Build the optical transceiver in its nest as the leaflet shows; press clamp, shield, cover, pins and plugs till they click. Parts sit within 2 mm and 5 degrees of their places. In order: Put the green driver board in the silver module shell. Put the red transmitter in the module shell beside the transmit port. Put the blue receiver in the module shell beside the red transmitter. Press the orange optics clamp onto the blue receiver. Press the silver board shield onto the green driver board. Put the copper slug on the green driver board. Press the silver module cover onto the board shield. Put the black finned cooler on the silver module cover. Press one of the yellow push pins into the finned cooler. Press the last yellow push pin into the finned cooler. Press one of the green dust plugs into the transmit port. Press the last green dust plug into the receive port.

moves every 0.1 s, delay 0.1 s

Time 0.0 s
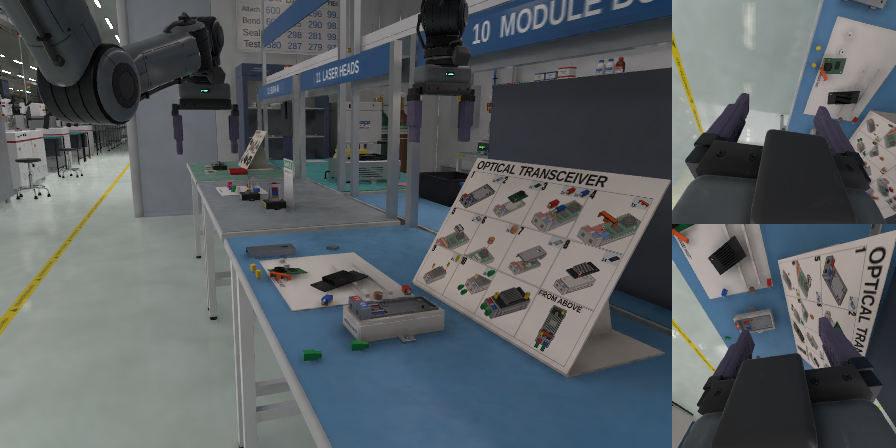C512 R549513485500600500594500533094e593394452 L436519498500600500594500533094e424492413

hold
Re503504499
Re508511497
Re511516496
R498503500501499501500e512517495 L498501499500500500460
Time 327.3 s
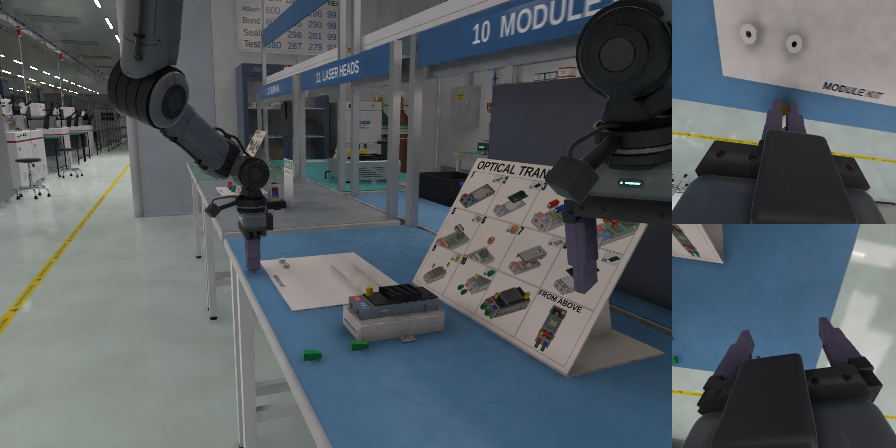C512 R571542358523597513563496422094e532479273 L453586522500600501533501405010e428492449

L501481499
L505467497
L511457492499500500500
L525462479
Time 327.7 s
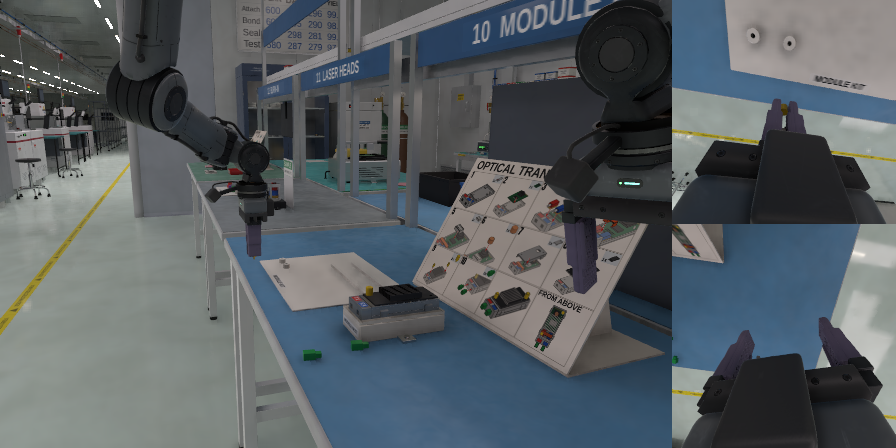C512 R571542358523597513563496422094e532479273 L455572520500600501533501405010e432494444

L539475467
L548488459
L550497458
L551500458
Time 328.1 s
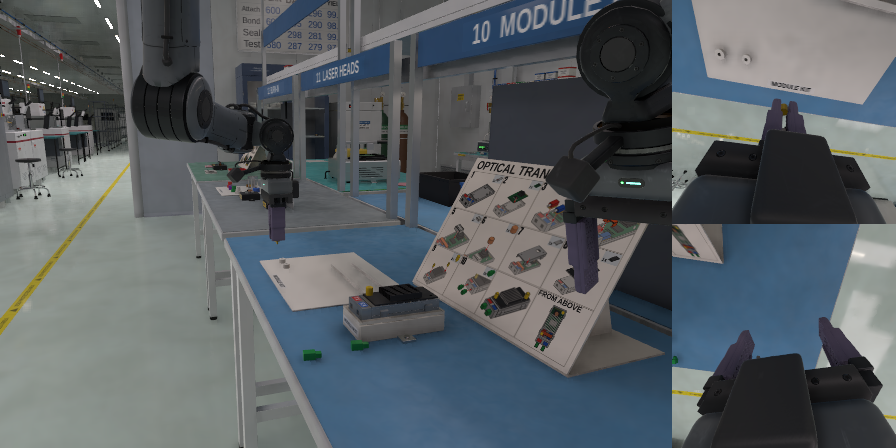C512 R571542357523597513563495422094e532479273 L474565504500600500533500405010e443498430

L551500457
L551500457
L550500457
L549500458500499500500
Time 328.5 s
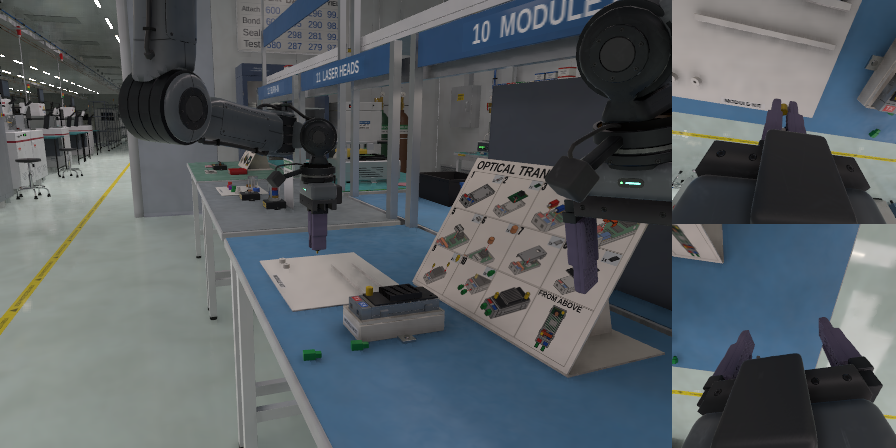C512 R571542357523597513563496422094e532479273 L497565486499600500533500406010e443498423

L550500458
L550500458
L550500458499500499500
L550500458
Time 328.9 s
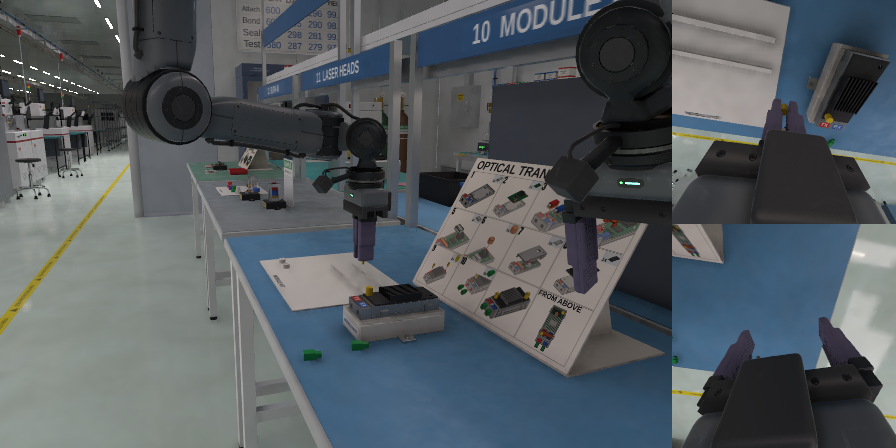C512 R571542358523597513563496422094e532479273 L519565467499600500534500406010e445498425

L548500459
L541501464
L533502471
L523503481
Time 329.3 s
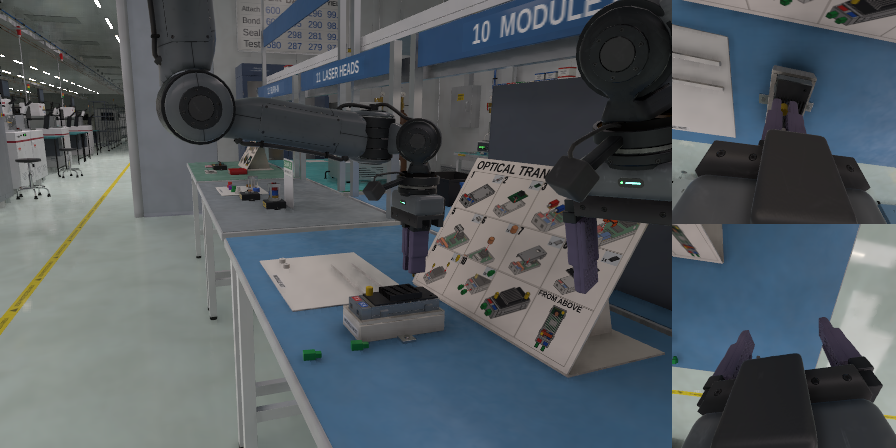C512 R571542358523597513563495422094e532479273 L537566451499600500534500406010e454498429

L513505490
L505507496
L501507499
L499506500
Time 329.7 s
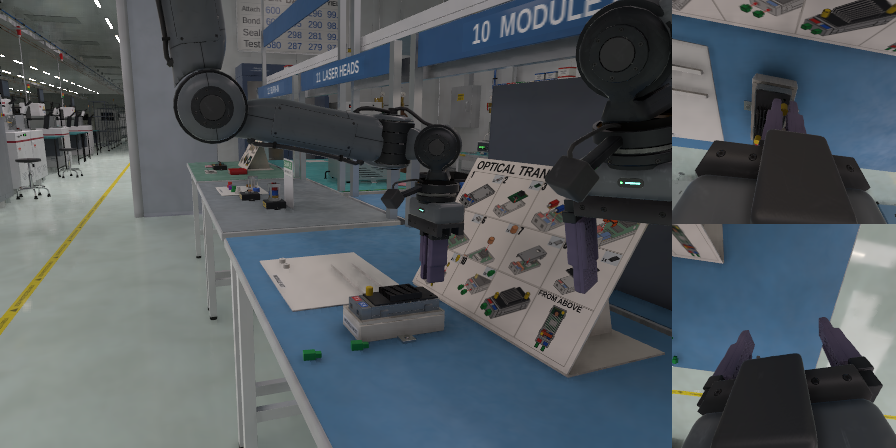C512 R571542358523597513563496422094e532479273 L541569448500600500534500406010e456498431

L500504501
L500502501
L500501500
hold
hold
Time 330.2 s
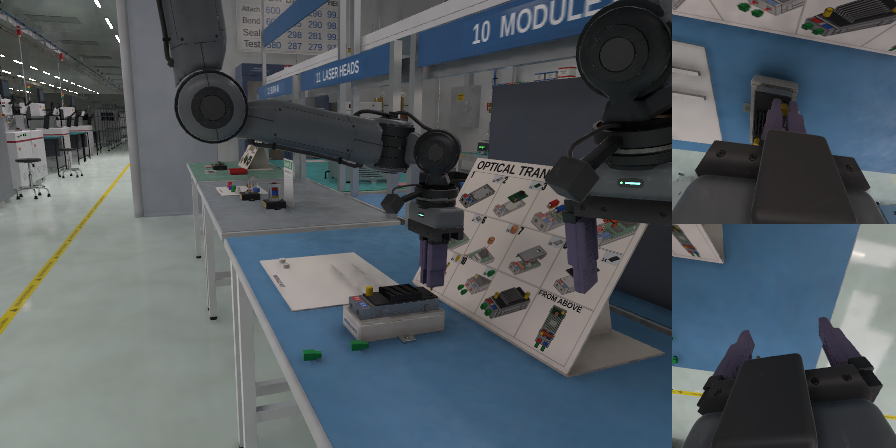C512 R571542358523597513563496422094e532479273 L541570449500600500534500406010e456498432

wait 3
L500502500
L499505500501501500500
L499506500
L500505500
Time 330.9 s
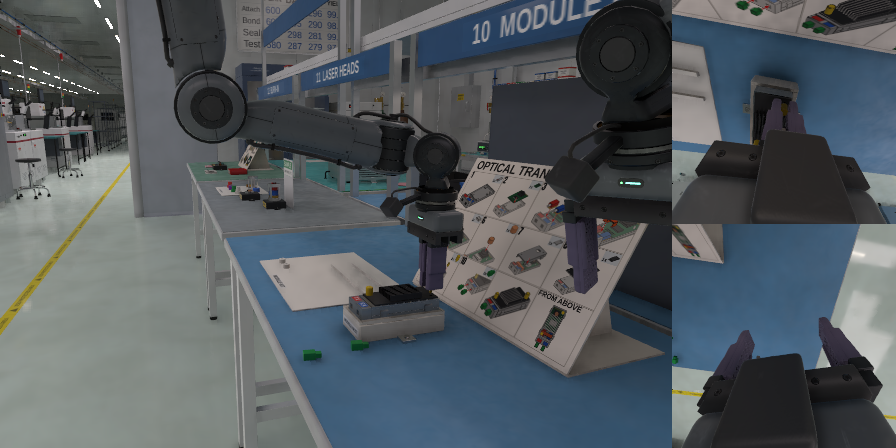C512 R571542358523597513563496422094e532479273 L540572448500600500533500405010e456498433

L501505501
L500506501
L500506500
L500507500
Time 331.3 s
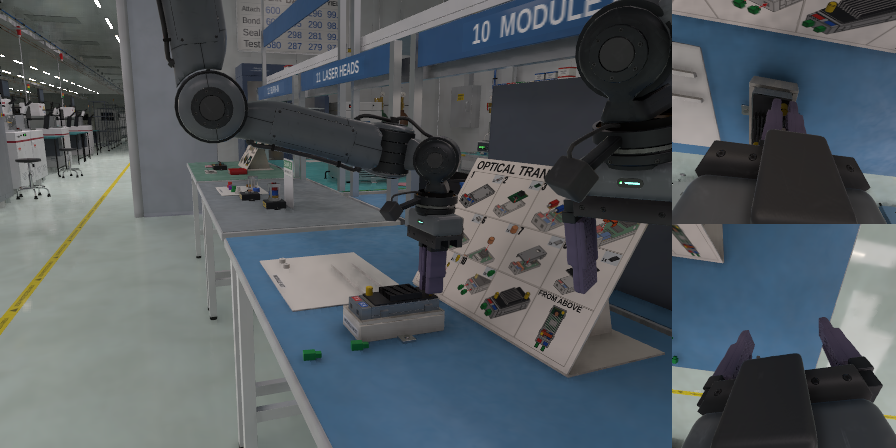C512 R571542358523597513563496422094e532479273 L540573448500600500533500406010e456498434

L500508500
L500508500
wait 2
L500503500
L500501500500500500510
L500500500500500500507
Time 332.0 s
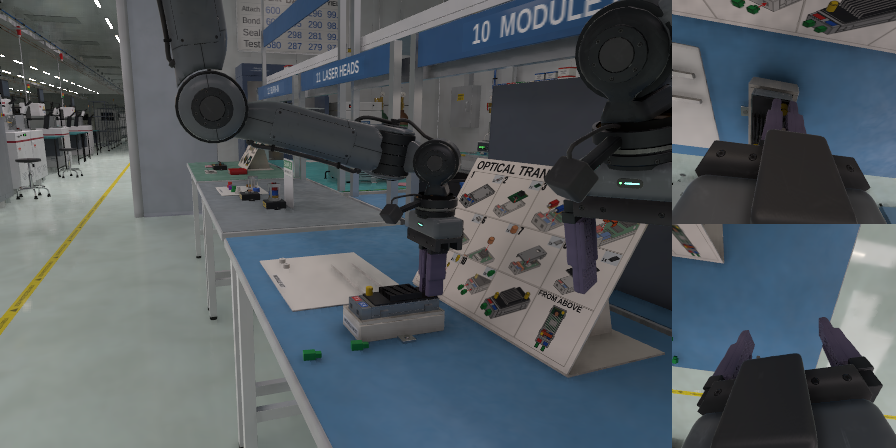C512 R571542358523597513563496422094e532479273 L540574448500600500533500406010e456498434

hold
hold
hold
hold
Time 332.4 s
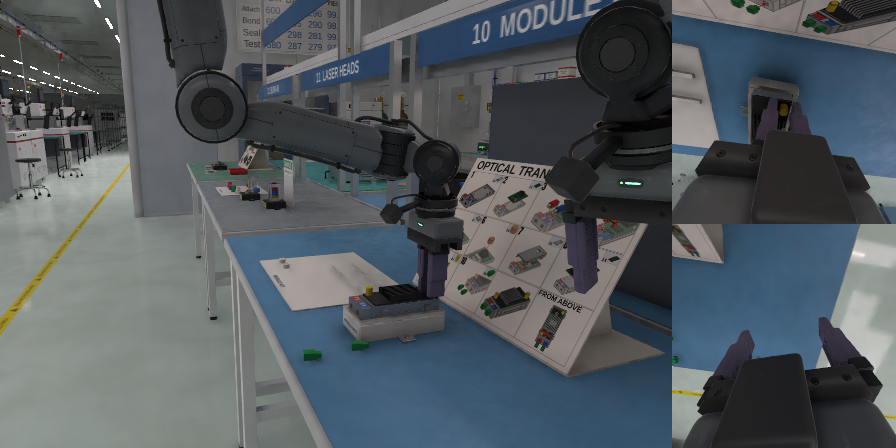C512 R571542358523597513563496422094e532479273 L540574448500600500533500405017e456498434

hold
hold
L500493500
L497485498
L483482489500502500500
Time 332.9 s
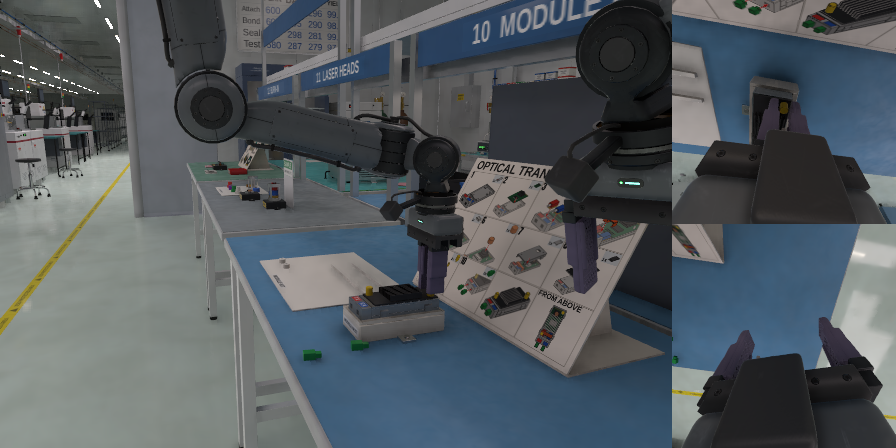C512 R571542358523597513563496422094e532479273 L540570448500600500533500406017e455498433

L467483479500504500500
L453491472500506501500
L447499469500507501500
L447508468500508500500
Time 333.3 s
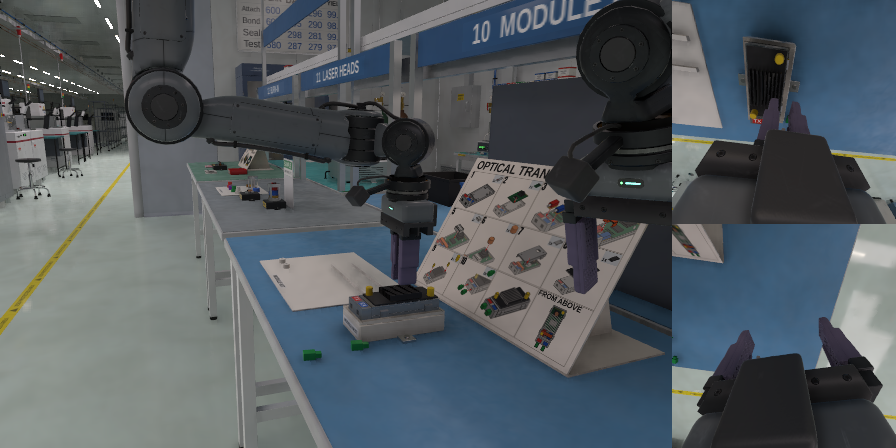C512 R571542357523597513563496422094e532479273 L522566437499600501525501403017e436498425

L452516470500508500500
L467526480499506500500e475491532
L483533490499504500500e495495533
L494528497e503498521
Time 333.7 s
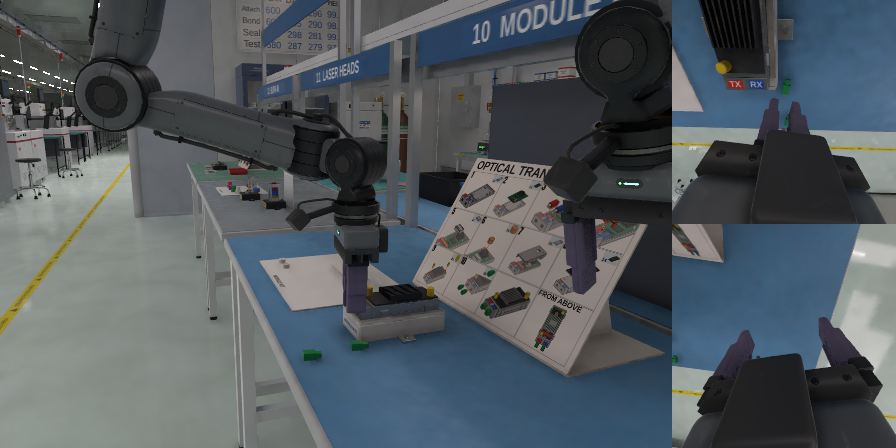C512 R571542358523597513563496422094e532479273 L507576428500600501516501401017e424494438

L498518498
L500509499
hold
hold
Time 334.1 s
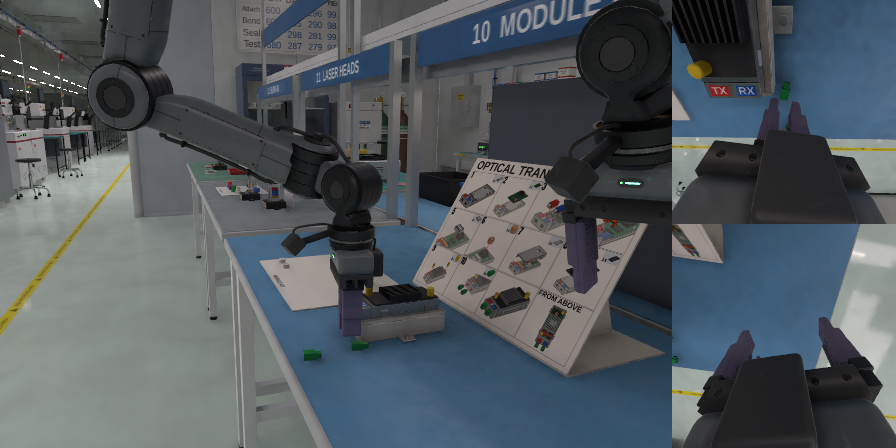C512 R571542358523597513563496422094e532479273 L506581427500600500515500401017e425494440

hold
L501500500500497500525
L503500500500492500500
L503500500500484500500
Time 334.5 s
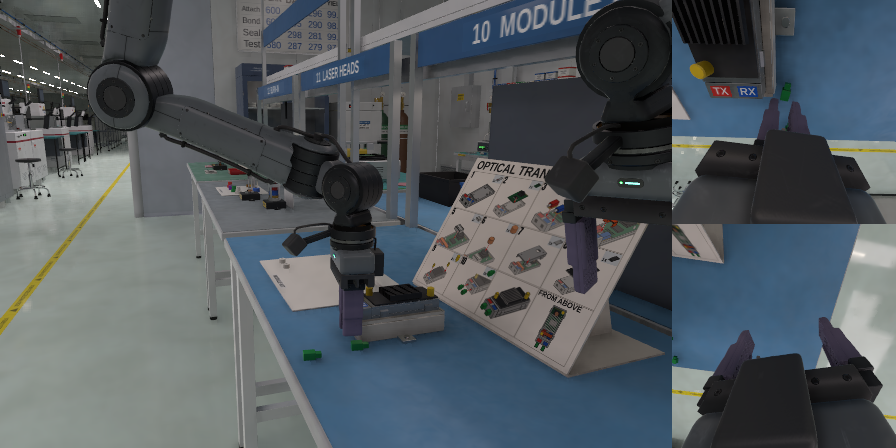C512 R571542358523597513563496422094e532479273 L507581427500600500521500402017e425494439

L503500500500476500500
L502500501500470500500
L502500501501466500500
L502500501501466500500
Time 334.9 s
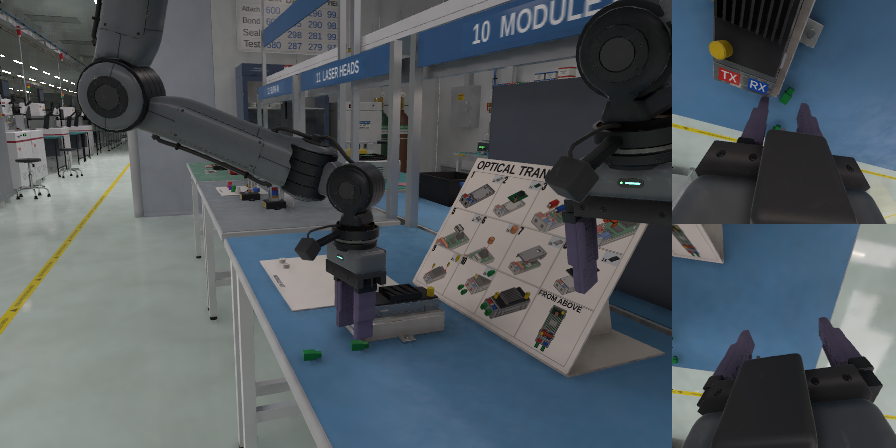C512 R571542357523597513563496422094e532479273 L508581428499600500560500420042e424494432

L503500500500466499500
L503500500500466499500
L502500500500466500500
L503500501501466500500
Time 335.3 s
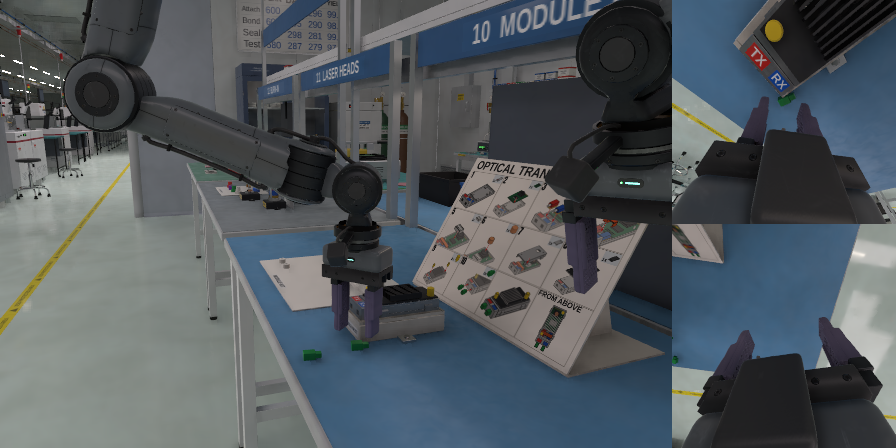C512 R571542358523597513563496422094e532479273 L509581428500600499592500461042e424495425

L503500501501467500500
L502500500500472500500
L501501500500478500500
L502501501500485500500
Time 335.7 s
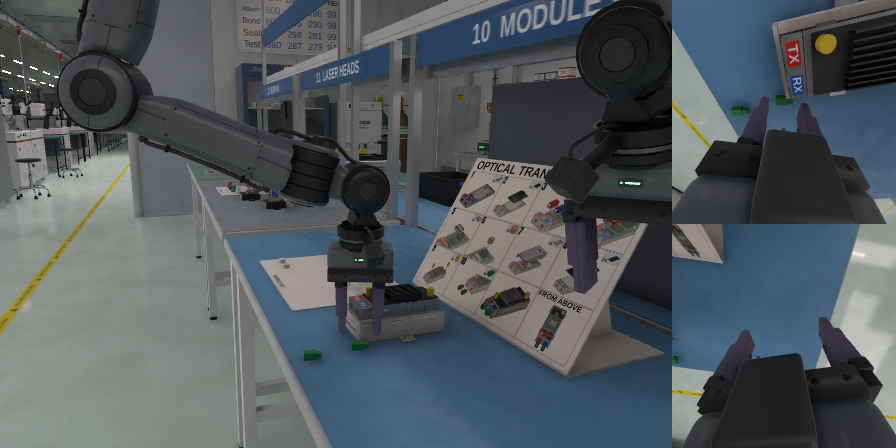C512 R571542357523597513563496422094e532479273 L510581428500600500600500504042e426495419

L502500501500491500500
hold
L500500500501499500500
L500500500
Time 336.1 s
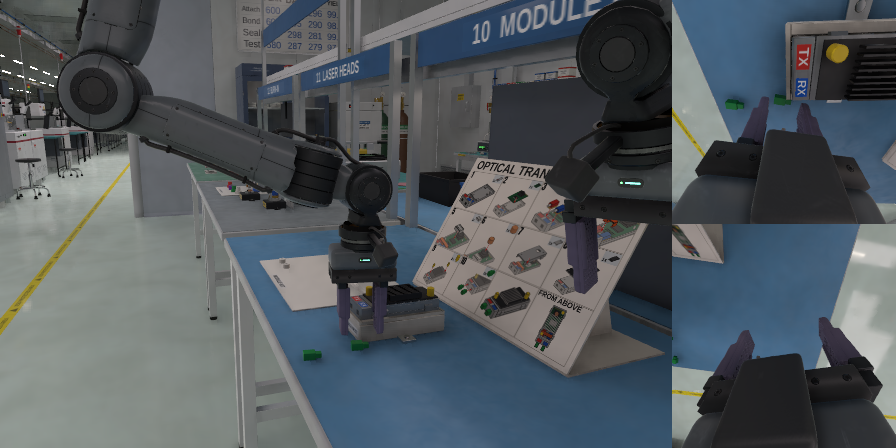C512 R571542357523597513563496422094e532479273 L510581428500600500599500513042e426495419

hold
hold
L499500500500504500478
L497500500500509500500
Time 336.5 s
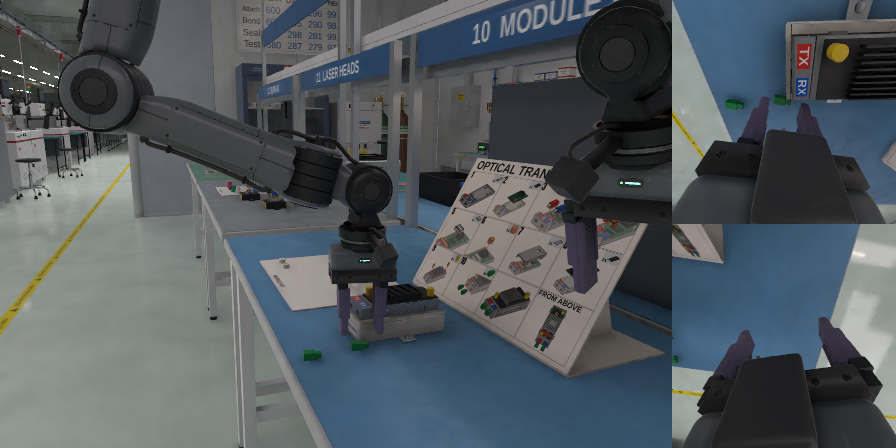C512 R571542357523597513563496422094e532479273 L510581428500600500599500510042e426495419

L496500500500517500500
L496500500499525500500e495499512
L498500500499530500500e496499514
L498500500500533500500
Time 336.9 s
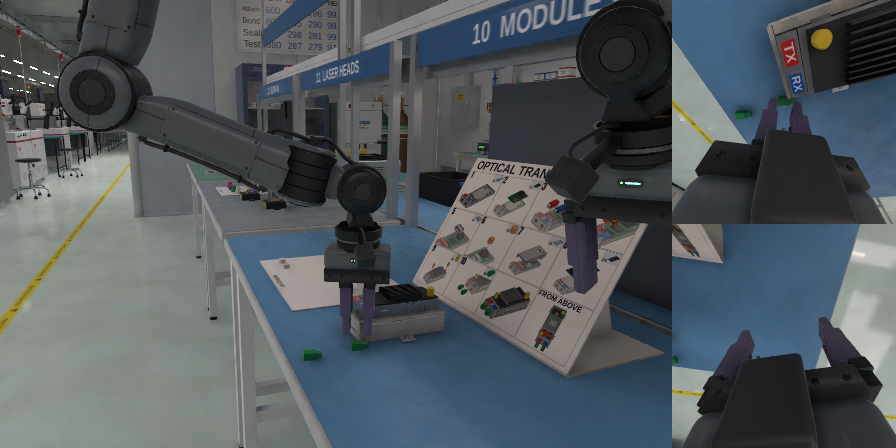C512 R571542358523597513563496422094e532479273 L509581428500600500597500476020e424495424

L498500499500535500500
L497500500500535500500
L498500500499535500500
L497500499499535500500
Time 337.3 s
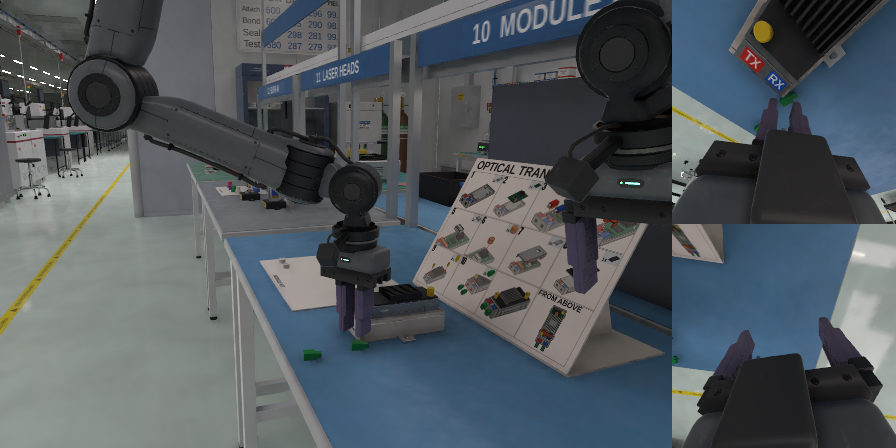C512 R571542358523597513563496422094e532479273 L508581428500600500571500429020e424494431

L497500499500534500500
L497500500500533500500
L498500501499529500500
L498500500499523500500
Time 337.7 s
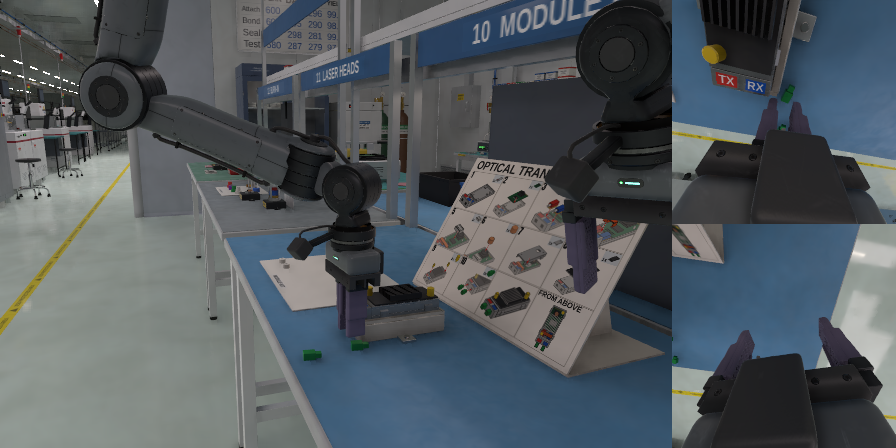C512 R571542358523597513563496422094e532479273 L507581428500600500528500404020e424494438

L498500499500516500500
L498500500500509500500
L500500500500504500500
hold
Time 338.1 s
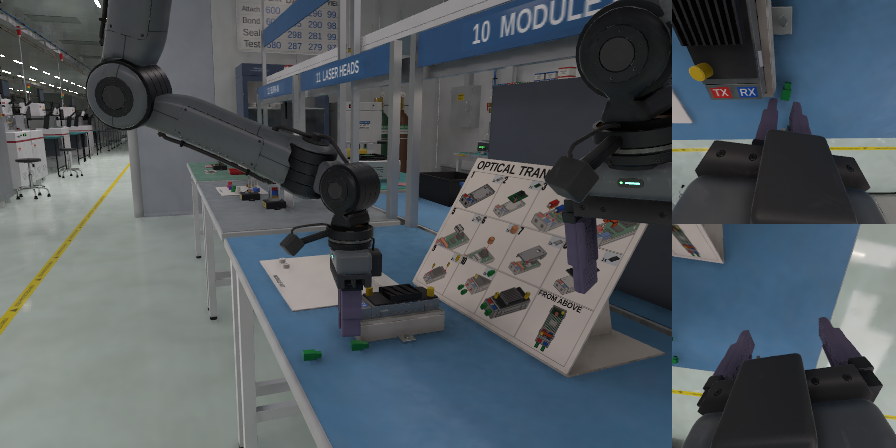C512 R571542358523597513563496422094e532479273 L506581428500600500512500401020e425493441

L500500500
hold
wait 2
L500503500
L500508500500499500500
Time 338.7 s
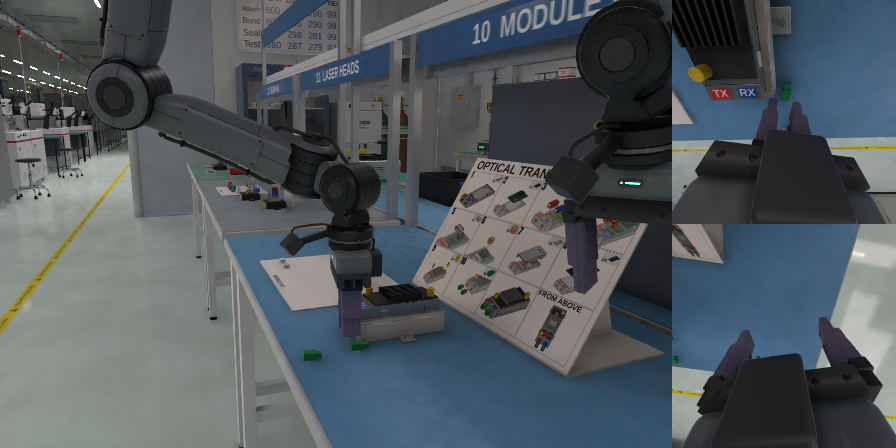C512 R571542358523597513563496422094e532479273 L506582427500600500512500401020e425493441

L500512500
L500513499500499501500
L500511500
L500507499
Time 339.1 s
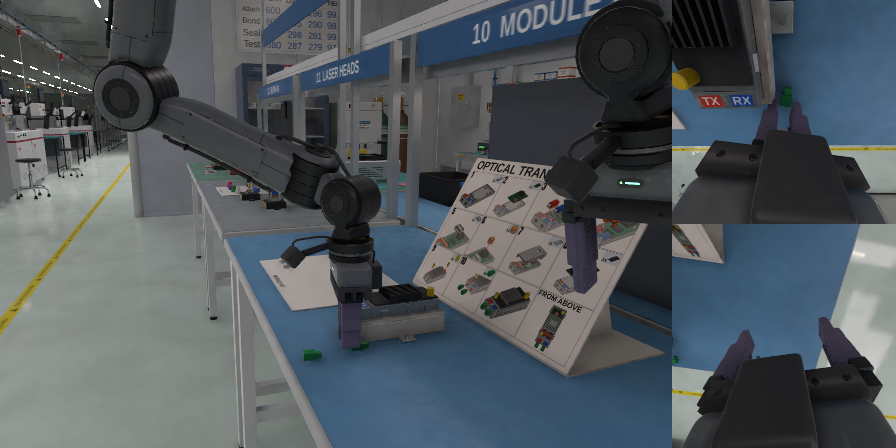C512 R571542357523597513563496422094e532479273 L506587427499600500513500401020e427494442

hold
hold
L501500500500500499480
hold
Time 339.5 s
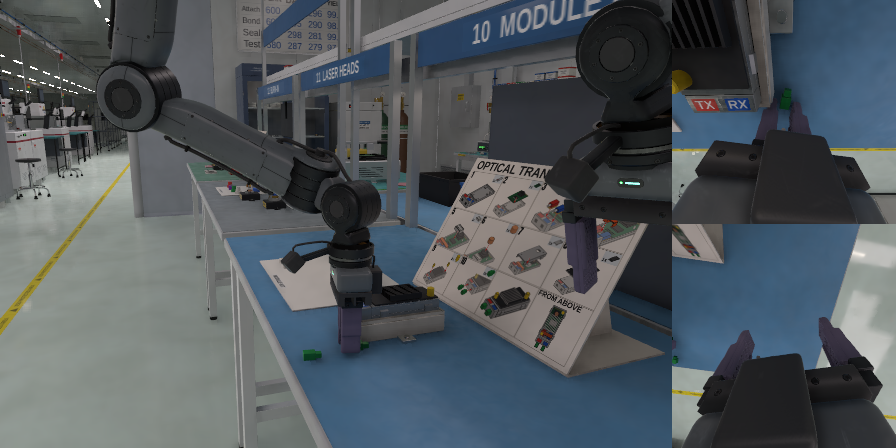C512 R571542358523597513563496422094e532479273 L506588427500600500513500401020e427494442

L500500501
hold
hold
hold
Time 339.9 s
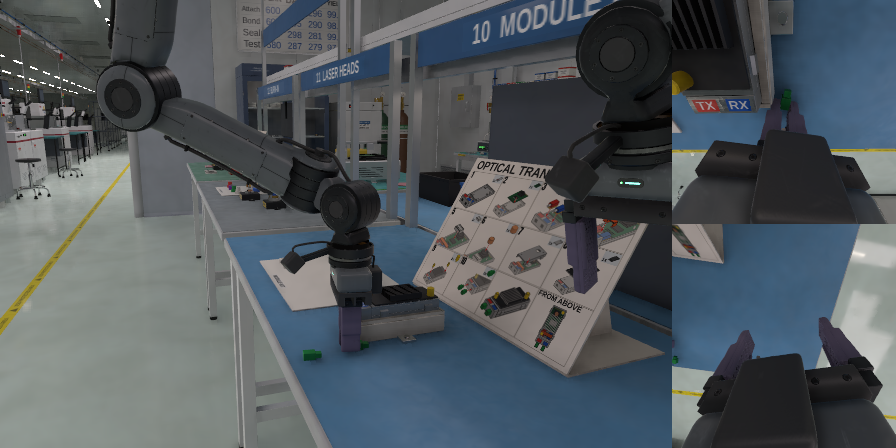C512 R571542358523597513563496422094e532479273 L506588427500600500513500401012e427494442

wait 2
L500492500
L500482500500499500500
L499467500500497501500
L498456504500494501500
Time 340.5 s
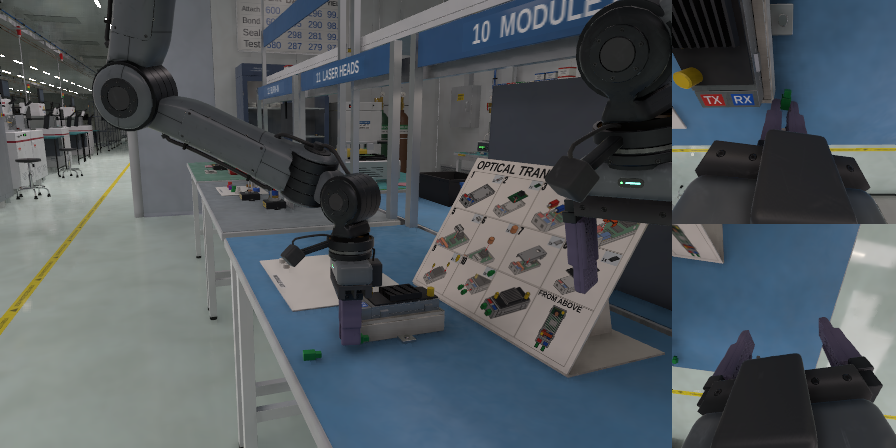C512 R571542358523597513563496422094e532479273 L506582427500600500514500401012e424493439

L492458520500491500500
L484471535501489500500
L482497535501491500500
L487520525501493500500
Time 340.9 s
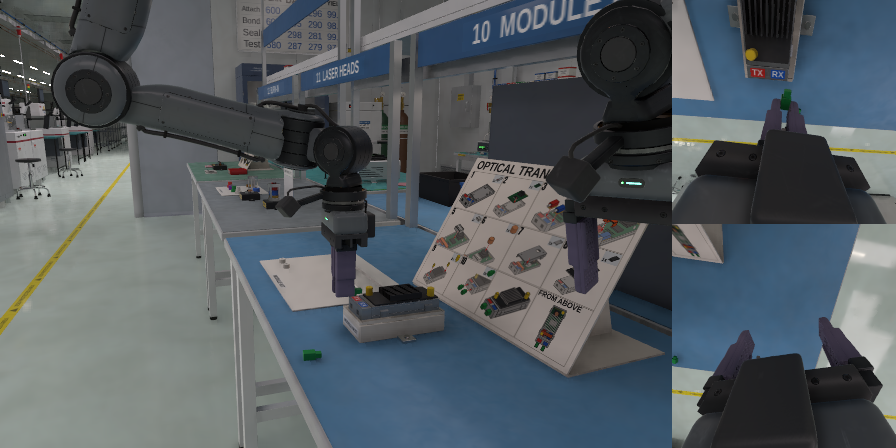C512 R571542357523597513563496422094e532479273 L502567435500600500526500403012e418492426

L494523514501495500500
L498517505e501499517
L500512499e502500512
L500508500e502500508
